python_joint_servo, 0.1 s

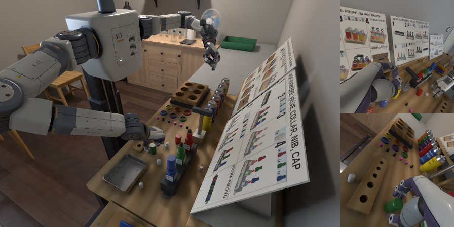R joints 84 69 -121 119 98 -29 -46, 378 -213 37, 1 0 -100, 17 99 0, 37, tips 15 20 125, 24 72 125, 7 72 125, -10 42 59, -22 40 53. L joints 90 76 -94 121 121 -33 24, 456 153 284, -26 -72 -64, -94 34 0, 0, tips 33 -78 95, 28 -110 121, 5 -40 64, -9 -38 59, -22 -37 55. Torso joints 780. Base. Camera 684 -635 601, -37 71 -60, 89 46 -1
right.servo_j([1.473, 1.208, -2.107, 2.083, 1.710, -0.501, -0.806])
right.gripper.move(0.037)
right.move_thumb(0.015, 0.020, 0.125)
right.move_index(0.024, 0.072, 0.125)
right.move_middle(0.007, 0.072, 0.125)
right.move_ring(-0.010, 0.042, 0.059)
right.move_little(-0.022, 0.040, 0.053)
left.servo_j([1.567, 1.327, -1.641, 2.110, 2.111, -0.582, 0.413])
left.gripper.move(0.000)
left.move_thumb(0.033, -0.078, 0.095)
left.move_index(0.028, -0.110, 0.121)
left.move_middle(0.005, -0.040, 0.064)
left.move_ring(-0.009, -0.038, 0.059)
left.move_little(-0.022, -0.037, 0.055)
torso.move(0.780)
base.move(0.000, 0.000, 0.000)

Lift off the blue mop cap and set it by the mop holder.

right.servo_j([1.493, 1.223, -2.099, 2.101, 1.711, -0.525, -0.795])
right.gripper.move(0.036)
right.move_thumb(0.015, 0.021, 0.125)
right.move_index(0.024, 0.073, 0.125)
right.move_middle(0.007, 0.073, 0.126)
right.move_ring(-0.010, 0.040, 0.062)
right.move_little(-0.021, 0.039, 0.056)
left.move_index(0.028, -0.111, 0.121)
left.move_middle(0.005, -0.041, 0.064)
left.move_ring(-0.010, -0.038, 0.058)
left.move_little(-0.022, -0.037, 0.054)
